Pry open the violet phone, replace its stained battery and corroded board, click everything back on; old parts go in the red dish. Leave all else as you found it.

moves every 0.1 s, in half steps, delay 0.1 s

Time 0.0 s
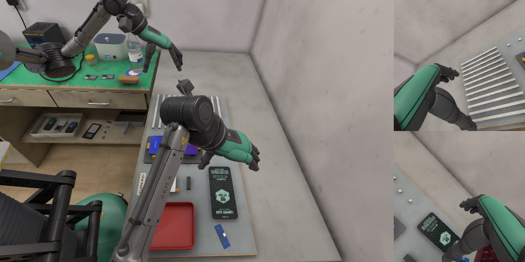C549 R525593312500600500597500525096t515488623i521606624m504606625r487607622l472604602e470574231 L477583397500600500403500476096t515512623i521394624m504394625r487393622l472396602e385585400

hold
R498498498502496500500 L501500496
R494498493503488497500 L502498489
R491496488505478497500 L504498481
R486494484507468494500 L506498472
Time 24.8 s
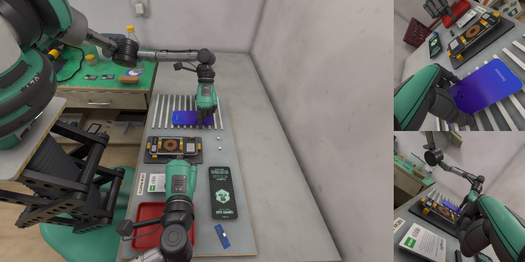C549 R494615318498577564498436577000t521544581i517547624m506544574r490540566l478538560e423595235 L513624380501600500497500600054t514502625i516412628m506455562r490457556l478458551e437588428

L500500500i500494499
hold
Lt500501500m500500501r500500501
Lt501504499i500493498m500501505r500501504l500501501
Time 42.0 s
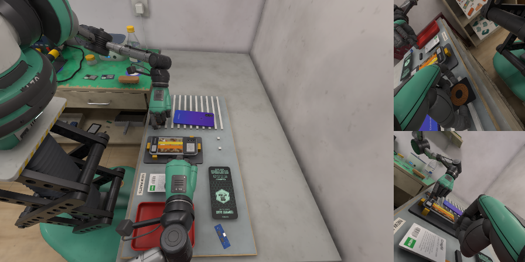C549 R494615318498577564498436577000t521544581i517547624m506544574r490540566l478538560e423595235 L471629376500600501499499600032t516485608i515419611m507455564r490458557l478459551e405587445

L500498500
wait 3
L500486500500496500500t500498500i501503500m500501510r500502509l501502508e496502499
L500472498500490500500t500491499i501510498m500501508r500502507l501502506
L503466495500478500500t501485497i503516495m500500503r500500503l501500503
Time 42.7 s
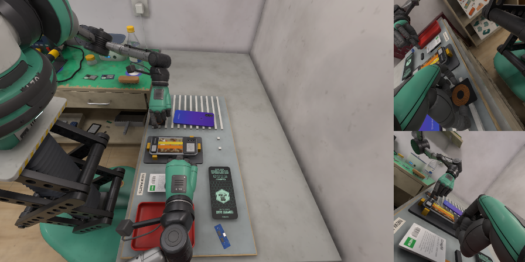C549 R494615318498577564498436577000t521544581i517547624m506544574r490540566l478538560e423595235 L471626376500600501495499600027t516482608i516423610m507457571r490460563l479461557e404587445

L510466492500468500500t500502499i500498497m500500503r500500503l500500503
L517470486500464500500t500505500i500495499r500500502l500500502
L521478483500464498500t499510501i498491500
L514488489500476498500i499496500r500500501l500500501
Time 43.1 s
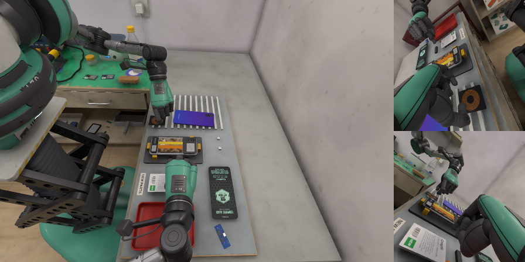C549 R494615318498577564498436577000t521544581i517547624m506544574r490540566l478538560e423595235 L474620373500600501470499596026t516482607i516424608m507457574r490460565l478461559e404587445

L505496495
Li500499500
hold
L502498498500496500500
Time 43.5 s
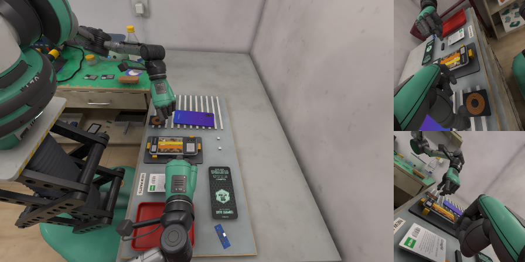C549 R494615318498577564498436577000t521544581i517547624m506544574r490540566l478538560e423595235 L475620373500600501467499594030t516484607i516422608m507457574r490460566l478461560e404588445

L510494492500484500500
L521492483498474500500
L526492478498468500500
L526496476500464500500
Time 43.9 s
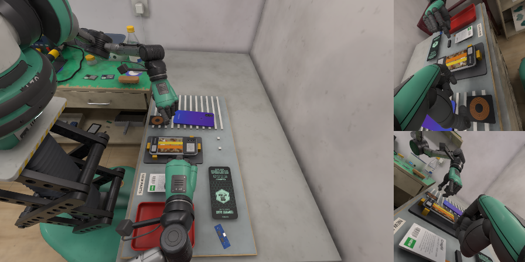C549 R494615318498577564498436577000t521544581i517547624m506544574r490540566l478538560e423595235 L478618370500600501454499589030t516484607i516422608m507457574r490460566l478461560e405589443

L528498476500464500500
L528498476500464500500
L526498476500464500500
L526498476502464498500
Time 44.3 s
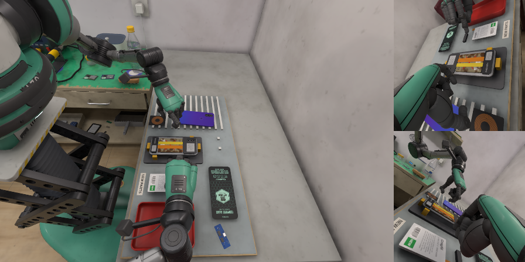C549 R494615318498577564498436577000t521544581i517547624m506544574r490540566l478538560e423595235 L484618365499600500432499573030t516484607i516422608m507457574r490460566l478461560e408594437

L528500476502464498500
L528500476500464500500
L528500478500464500500
L528500478500464498500
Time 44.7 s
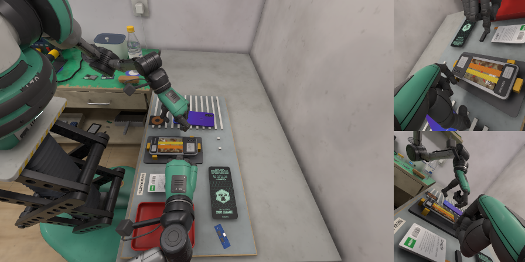C549 R494615318498577564498436577000t521544581i517547624m506544574r490540566l478538560e423595235 L490618360499600500414499552030t516484607i516422608m507457574r490460566l478461560e413600429

L526500476500464498500
L526500476500466500500
L526500476502466500500
L528500476502464500500
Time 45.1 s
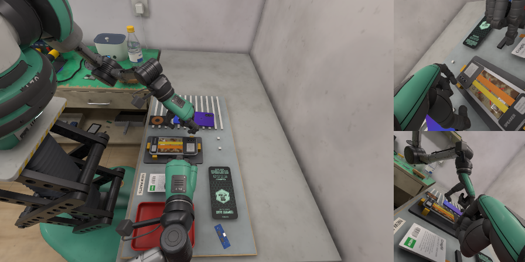C549 R494615318498577564498436577000t521544581i517547624m506544574r490540566l478538560e423595235 L496618355499600500404499527030t516484607i516422608m507457574r490460566l478461560e417604419

L528500476500464500500
L524500479500466500500
L517504484500474498500
L510508488502484498500
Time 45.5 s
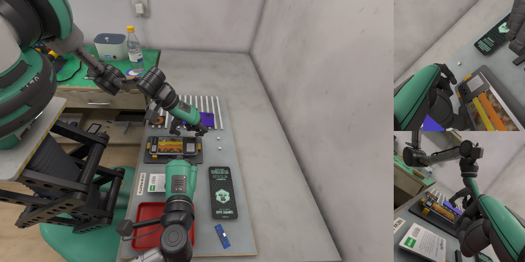C549 R494615318498577564498436577000t521544581i517547624m506544574r490540566l478538560e423595235 L502618350499600500400499502030t516484607i516422608m507457574r490460566l478461560e423607408

L505506495
hold
hold
R499500504
R492500520 L500508500498500500500
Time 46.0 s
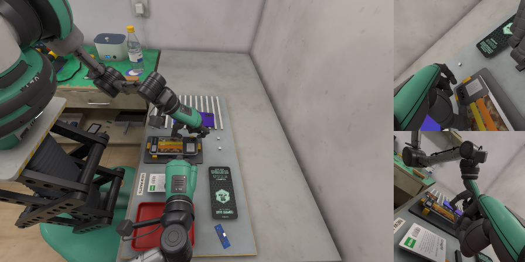C549 R494615318498577564498436577000t521544581i517547624m506544574r490540566l478538560e423595235 L503619349500600500400500497030t516484607i516422608m507457574r490460566l478461560e424607405

R484502540 L502516500
R475504567 L502518502
R470508582 L500514502
R476512569 L500510500
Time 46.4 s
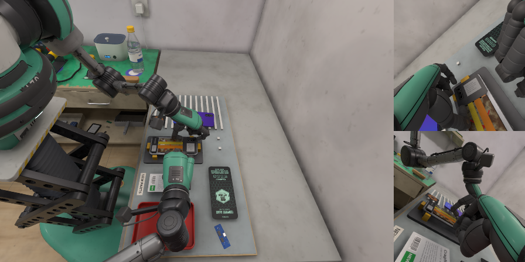C549 R491616327498577564498436577000t521544581i517547624m506544574r490540566l478538560e423597237 L503622349500600500400500497030t516484607i516422608m507457574r490460566l478461560e423607405

R483514545502500500500 L500508500
R492514522
R497514507
R500514498 Lt501500500
